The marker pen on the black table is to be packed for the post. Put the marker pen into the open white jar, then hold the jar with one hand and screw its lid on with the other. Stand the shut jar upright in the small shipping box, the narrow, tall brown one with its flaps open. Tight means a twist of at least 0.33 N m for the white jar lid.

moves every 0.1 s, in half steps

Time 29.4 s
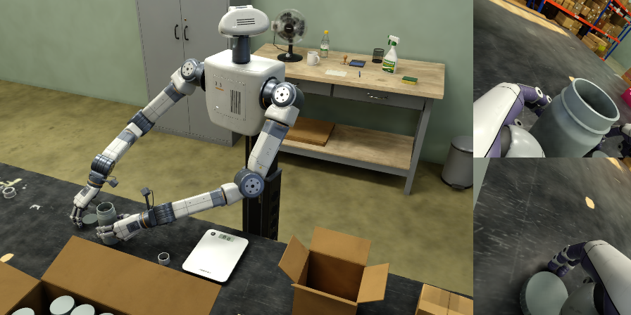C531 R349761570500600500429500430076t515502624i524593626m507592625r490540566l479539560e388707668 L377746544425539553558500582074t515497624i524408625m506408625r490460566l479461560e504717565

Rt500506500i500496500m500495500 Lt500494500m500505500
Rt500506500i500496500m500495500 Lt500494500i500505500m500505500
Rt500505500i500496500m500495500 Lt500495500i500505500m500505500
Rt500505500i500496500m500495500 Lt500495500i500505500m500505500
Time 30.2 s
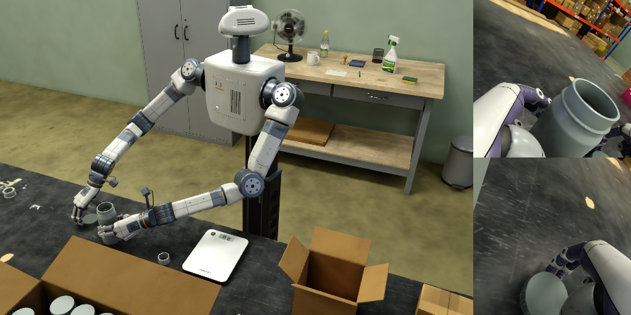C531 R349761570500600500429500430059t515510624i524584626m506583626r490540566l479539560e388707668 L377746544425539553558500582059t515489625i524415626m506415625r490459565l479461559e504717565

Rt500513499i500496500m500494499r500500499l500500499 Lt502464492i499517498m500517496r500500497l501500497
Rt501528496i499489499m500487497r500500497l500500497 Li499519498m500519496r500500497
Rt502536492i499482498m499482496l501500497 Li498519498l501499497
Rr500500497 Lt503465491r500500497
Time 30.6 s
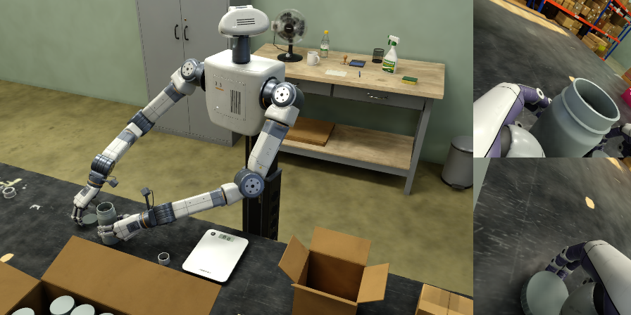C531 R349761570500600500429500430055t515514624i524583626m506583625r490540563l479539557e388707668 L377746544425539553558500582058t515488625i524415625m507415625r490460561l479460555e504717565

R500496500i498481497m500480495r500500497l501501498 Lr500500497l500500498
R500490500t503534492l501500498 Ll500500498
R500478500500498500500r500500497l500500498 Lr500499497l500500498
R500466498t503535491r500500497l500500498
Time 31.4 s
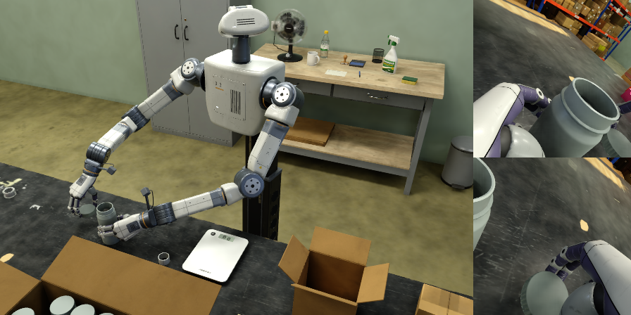C531 R349746566500600500435500424054t515513624i524582625m506582625r491541557l479541552e383700667 L377746544425539553558500582058t515488624i524415625m507415625r490458557l479459551e504717565

R509400445500468500500r499501499l500501499 Lm499519496r500499499l500499499
R512398437500462498500e470440448
R516402435500460500500e475440444
R524408438500460500500r500502499
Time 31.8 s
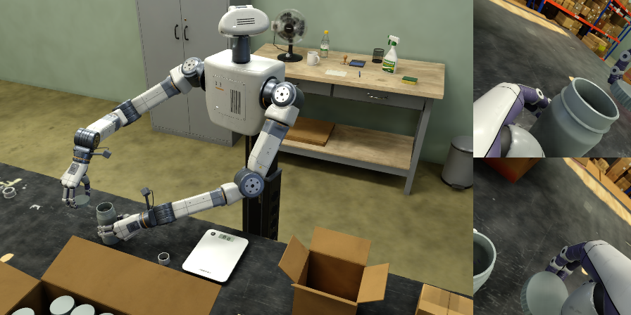C531 R352723553500600500459500409054t515513624i524582625m506582625r490542556l478542552e377689657 L377746544425539553558500582058t515488624i523415625m506415625r490457556l478458551e504717566

R541426449500460500500
R556444459500462500500e481442471
R564468472500466500500e469416492
R571486483500468500500e468408502
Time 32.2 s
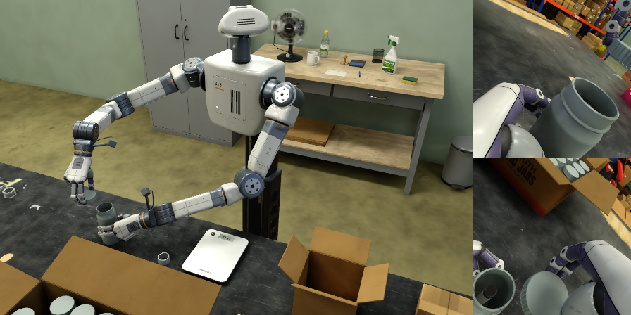C531 R364713545499600500484500401054t515513624i524582625m506582625r490543556l478542551e373677650 L377746544425539553558500582058t515488624i523415625m506415625r490457556l478458550e504717565

R574502491500472498500e477422503
R563512498500478498500e486442500
R546514500498484498500e492460499
R526514501e496478500
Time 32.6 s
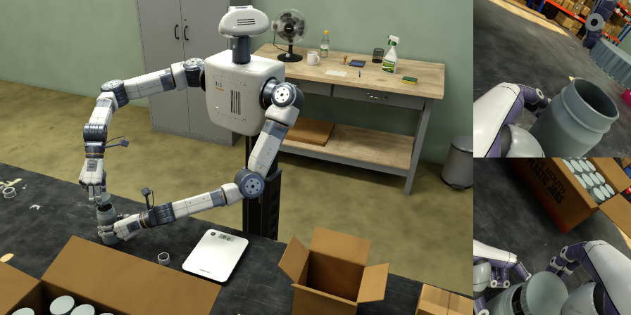C531 R375715544499600500499500400054t515513624i524582625m506582625r490543556l478542551e370664650 L377746544425539553558500582058t515488624i523415625m506415625r490457556l478458550e504717565

R510510499e499488496
Re500500498
hold
hold
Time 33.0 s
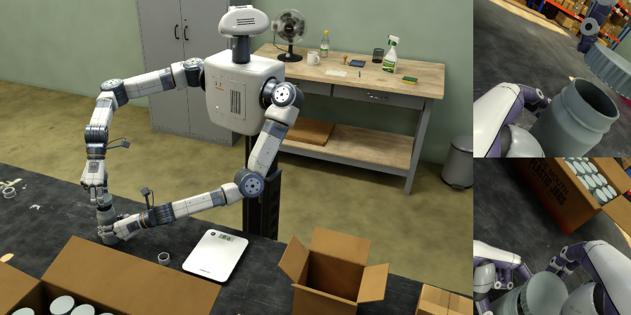C531 R376716544500600500499500400054t515513624i524582625m506582625r490543556l478542551e370663650 L377746544425539553558500582058t515488624i523415625m506415625r490457556l478458550e504717565

R500500500500498500500
hold
hold
R498508502502502500500
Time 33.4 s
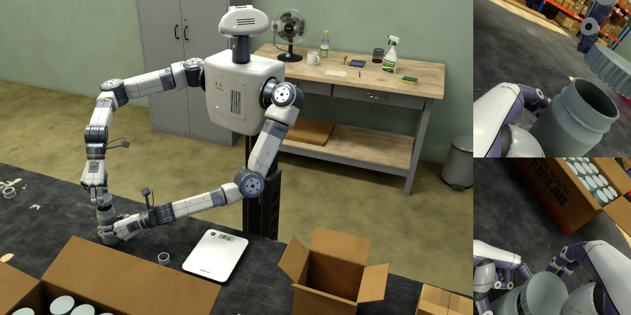C531 R376716544500600500500500400054t515513624i524582625m506582625r490543556l478542551e370663650 L377746544425539553558500582058t515488624i523415625m506415625r490457556l478458550e504717565

R498518502
R498522502
R498520502
R500520500
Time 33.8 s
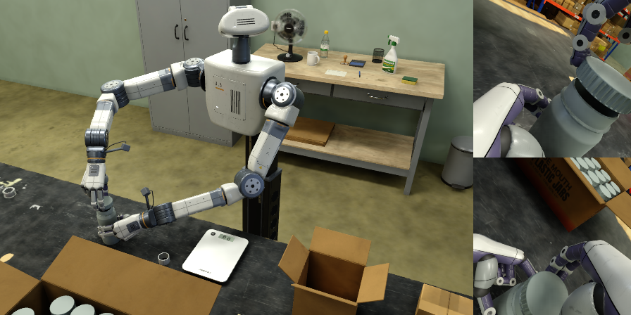C531 R375720544500600501499501400054t515513624i524582625m506582625r490543556l478542551e370664650 L377746544425539553558500582058t515488624i523415625m506415625r490457556l478458550e504717565

R500520500e500500498 Lt501465492i499519498
R500518500
R500516500
R500516500
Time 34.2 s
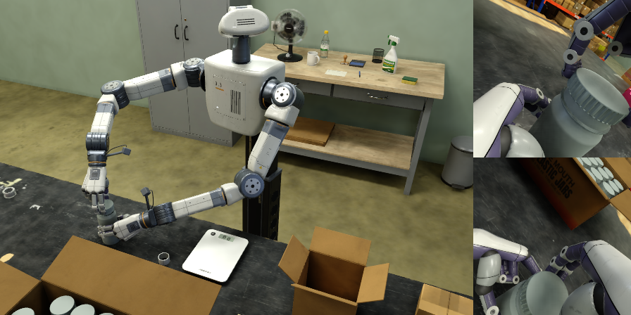C531 R376724544500600501499501400054t515513624i524582625m506582625r490543556l478542551e370665650 L377746544425539553558500582058t515488624i524415625m506415625r490457556l478458550e504717565

R500514500
R500510500
R500504500
hold
hold
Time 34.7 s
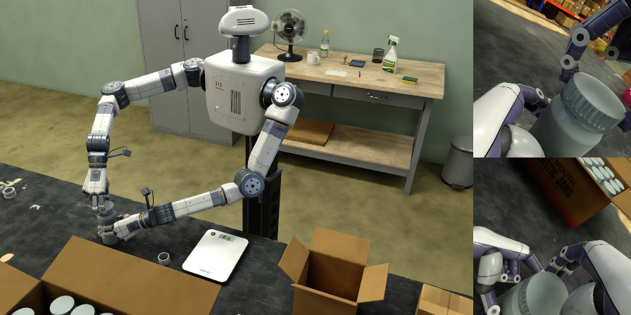C531 R376725544500600500499500400054t515513624i524582625m506582625r490543556l478542551e370666650 L377746544425539553558500582058t515488624i524415625m506415625r490457556l478458550e504717565

R498504500500522500500
R500506502500546500500
R500506502500570500500
R498506502500586500500e508514481
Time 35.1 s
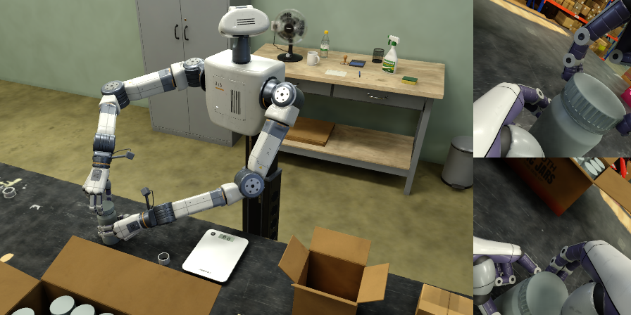C531 R376725545500600500472500404054t515513624i524582625m506582625r490543556l478542551e370666649 L377746544425539553558500582058t514488624i524415625m506415625r490457556l478458550e504717565

R498506502502598500500
R498506502502602500500
R498506502502606502500
R498504502502606502500
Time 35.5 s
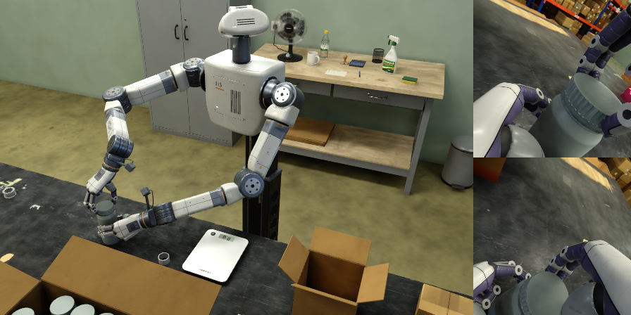C531 R375725545501600500417501444054t515512624i524582625m506582625r490543556l478542551e374669640 L377746544425539553558500582058t515488624i524415625m506415625r490457556l478458550e504717565

R498504502502606502500t504536491m500482496l500500499
R500506502502606502500e551506416
R500506504502604502500e551484414
R500506504502606502500e555472416
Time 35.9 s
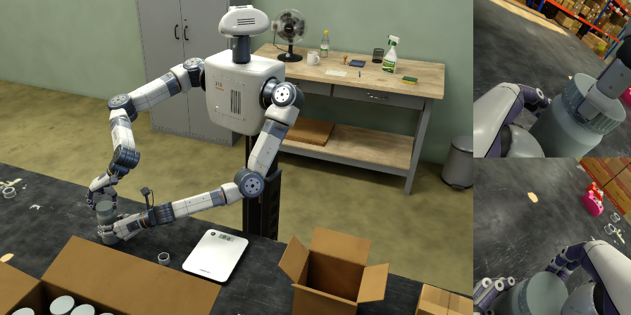C531 R376725545501600500400501504054t515512624i524582625m506582625r490543556l478542551e383669623 L377746544425539553558500582058t514488624i524415625m506415625r490457556l478458550e504717565

R500504504502606500500e560474419 Lt503465491
R500506502502606500500e570480420
R500504502502590500500
R500504502502570502500
